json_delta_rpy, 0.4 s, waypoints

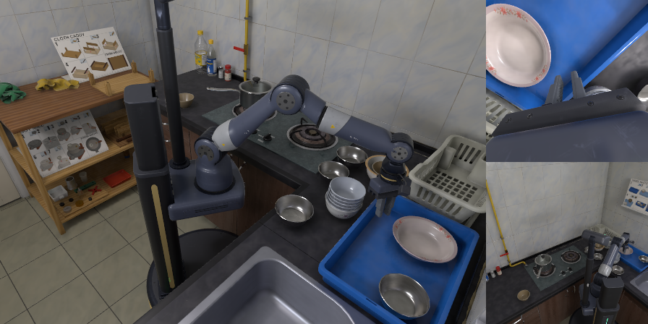R 515 -406 118, 1 -13 -99, -100 0 -1, 19. Base. Camera -116 -963 818, 23 77 -59, 96 -27 2

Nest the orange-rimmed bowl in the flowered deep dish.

{"arm": {"position": {"x": 68.0, "y": 109.6, "z": 11.6}, "rotation": {"roll": -4.0, "pitch": 7.5, "yaw": 23.6}}, "base": {"forward": 0.2, "left": -0.2, "turn_left": 0.0}}
